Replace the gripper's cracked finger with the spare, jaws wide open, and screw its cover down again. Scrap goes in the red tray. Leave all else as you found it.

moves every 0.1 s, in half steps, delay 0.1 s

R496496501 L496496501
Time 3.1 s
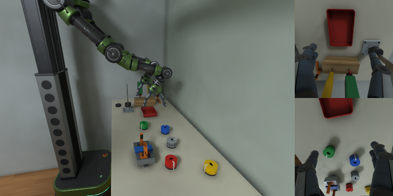C520 R507603490500600500599500513126t500425646i512574647m488574647e444517482 L492600541500600500401500487126t500575645i512426647m488426647e432512565

E509500
E533499
L496498501 E567499
E602498
E627497
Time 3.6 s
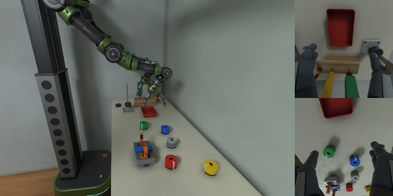C520 R507603490500600500599500513126t500425646i512574647m488574647e444517482 L492600541500600500401500487126t500575645i512426647m488426647e432512565

E638497
E632497
E611498
R496498501 E576498
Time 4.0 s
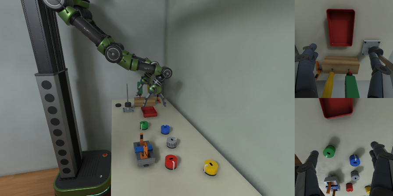C520 R507603490500600500599500513126t500425646i512574647m488574647e444517482 L492600541500600500401500487126t500575645i512426647m488426647e432512564

hold
hold
hold
hold
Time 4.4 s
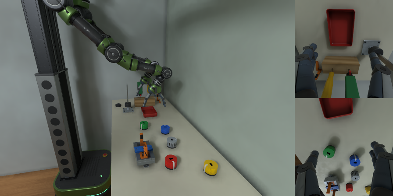C520 R507603490500600500599500513126t500425646i512574647m488574647e444517482 L492600541500600500401500487126t500575645i512426647m488426647e432512565

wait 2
Rt500501500i500499500m500499500 L500496502498502498500t500499500i500501500m500501500
Rt500509500i500491500m500491500 L513490506497512492500t500491500i500509500m500509500
R498496504t500512500i500488500m500488500 L533480514492526483500t500488500i500512500m500512500
R502492520496504496500t500511500i500489500m500489500 L560462525487546468500t500489500i500511500m500511500
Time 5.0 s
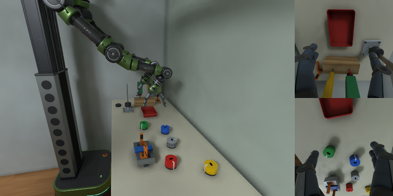C520 R507603490500600500599500513126t500428646i512571647m488571647e444517482 L493600541501600499401501489126t500573646i512429647m488429647e432512565

R507486545493512491500t500510499i500490499m500490499 L580442539485562456500t500497500i500502500m500502500
R511474582486522484500t500511500i500489500m500489500 L590420559490576447500t500486502i500510502m500510502
R515464612482534478500t500511500i500489500m500489500 L586400576495580441500t500497500i500502500m500502500
R519452635483546470500t500512500i500488500m500488500 L568384592505580442500t500485501i500512501m500512501
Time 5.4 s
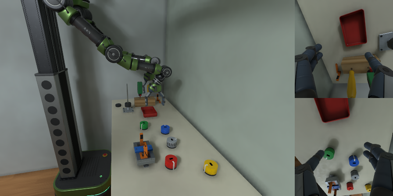C520 R509602496503600497600497508096t500443646i512556647m488556647e443517485 L506592546520597489404522518105t500561646i512439647m488439647e428517568

R518446643486556464500t500511500i500489500m500489500 L549374602512576443500t500504499i500498499m500498499
R512440642494564461500t500502500i500498500m500498500 L526368608522568448500t500505499
R505438635500572462500t500513499i500490500m500490500 L510366608527562455500
R493434630510578467500t500501500i500499500m500499500 L496366608535558462500i500498499m500498499
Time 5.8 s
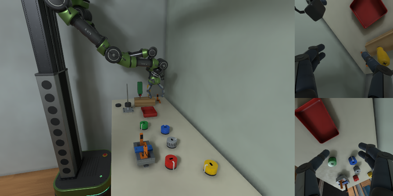C520 R513594518519597484596478481073t500455646i512544647m488544647e438519495 L516573561543588479432547556097t500557647i512443647m488443647e419526575

R480432625515580472500t500513498i500489499m500489499 L488366609540554466500
R464432623523582478500t500499500i500499500m500499500 L483366611547550473500
R446432623528582487500 L481368611553546480500
R428436621532578498500i500503500m500503500 L482374607555542490500
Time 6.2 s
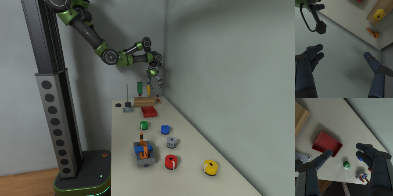C520 R511583539528594480573466441057t500463645i512537647m488537647e431523501 L516551579554582481463543582102t500560646i512441647m488441647e412530580

R412440617536574506500 L485384599555536496500
R397448611536566516500 L489406579546526501500
R387456606534558522500 L493432558534518502500
R385470596529546527500 L496460532520510502500
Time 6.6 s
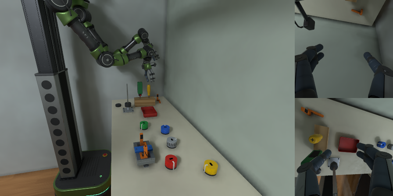C520 R498573559520597487541480411064t500459645i512540647m488540647e423527503 L513532596554584493485518597102t500560646i512441647m488441647e414530583

R390486582523536529500
R417512555515522524500
R448528530508512515500
R477528509
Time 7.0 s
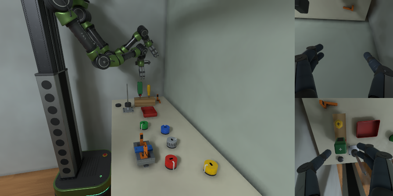C520 R481570574503600498521498402064t500459645i512540647m488540647e416530504 L513527601553585498489509599102t500560646i512441647m488441647e415529584

R492518501502502502500
hold
R498500498
hold
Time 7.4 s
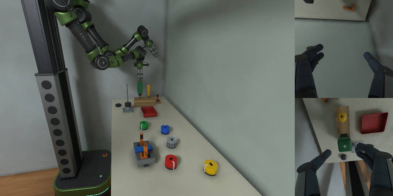C520 R478574575500600500519500402064t500459645i512540647m488540647e415531504 L513527601553585498489509599102t500560646i512441647m488441647e415529584

hold
hold
hold
R496496498 L496496498
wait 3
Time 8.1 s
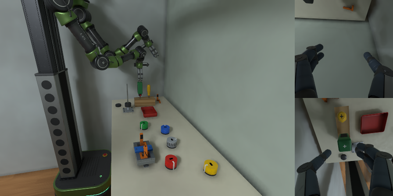C520 R478574575500600500519500402064t500459645i512540647m488540647e415531504 L513527601553585498489509599102t500560646i512441647m488441647e415529583

L496498498
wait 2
R500518496502500500500
R501538492504500500500
R501570492
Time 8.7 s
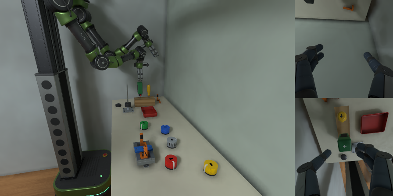C520 R478575575500600500519500402064t500459645i512540647m488540647e414531503 L513527601553585498489509599102t500560646i512441647m488441647e415529583

R501592494
R498608498
R498614500
R496598500
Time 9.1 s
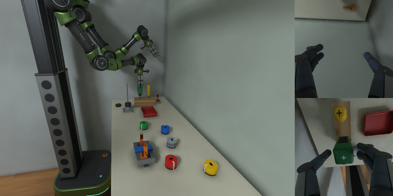C520 R478590574500600501519501402064t500459645i512540647m488540647e414532502 L513527601553585498489509599102t500560646i512441647m488441647e415529583

R496576500
R496544498
R498520498
hold
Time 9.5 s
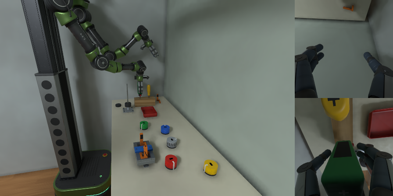C520 R478602575500600501519501402064t500459645i512540647m488540647e415531503 L513527601553585498489509599102t500560646i512441647m488441647e415529583

R498500498
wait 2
Rt500505500i500495500m500495500
hold
Rt500505500i500495500m500495500
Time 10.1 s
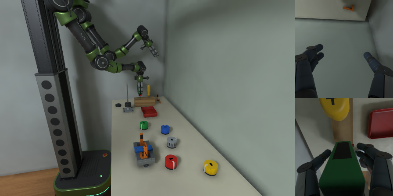C520 R478602574500600501519501402062t500460645i512539647m488539647e415531503 L513527601553585498489509599102t500560646i512441647m488441647e415529583

Rt500505500i500495500m500495500
Rt500505500i500495500m500495500
Rt500505500i500495500m500495500
Rt500505500i500495500m500495500
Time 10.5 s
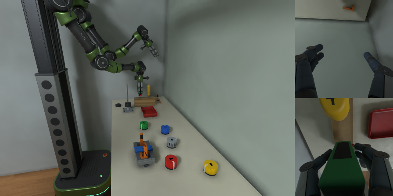C520 R478602574500600501519501402050t500466646i512533647m488533647e415531503 L513527601553585498489509599102t500560646i512441647m488441647e415529583

Rt500505500i500495500m500495500
Rt500505500i500495500m500495500
Rt500501500i500495500m500495500
Rt500506499i500496499m500496499
